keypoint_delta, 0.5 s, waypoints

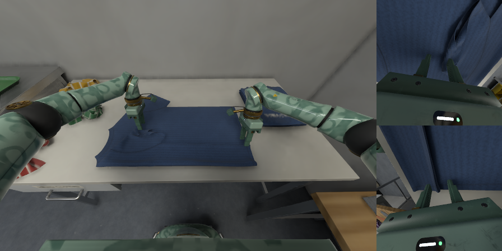R 257 482 317, 0 94 -34, -2 34 94, 40. L -237 483 412, 0 98 -19, 1 -19 -98, 40. Base. Head 0 50. Camera 1318, 0 77 64, 100 0 0

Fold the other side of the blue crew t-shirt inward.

R500449517499531562499498569 L500452493501519552501491554 B500500500
